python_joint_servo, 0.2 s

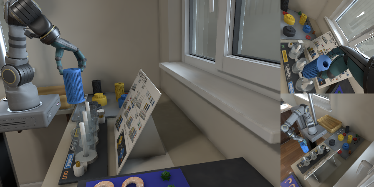R joints 20 13 -46 90 47 87 -101, 346 -269 328, 0 1 -100, 86 50 0, 53, tips 13 6 105, 18 72 105, 4 72 105. Torso joints 562. Base. Camera 484 -1009 449, 12 95 -29, 99 -14 -5
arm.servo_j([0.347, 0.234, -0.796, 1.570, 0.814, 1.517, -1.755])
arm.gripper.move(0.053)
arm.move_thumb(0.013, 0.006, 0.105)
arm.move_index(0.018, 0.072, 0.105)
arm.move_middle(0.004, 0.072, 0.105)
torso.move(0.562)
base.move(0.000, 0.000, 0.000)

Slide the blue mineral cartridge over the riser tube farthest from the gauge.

arm.servo_j([0.509, 0.473, -0.776, 1.389, 0.955, 1.586, -1.854])
arm.gripper.move(0.039)
arm.move_thumb(0.014, 0.035, 0.099)
arm.move_index(0.017, 0.054, 0.103)
arm.move_middle(0.004, 0.061, 0.103)
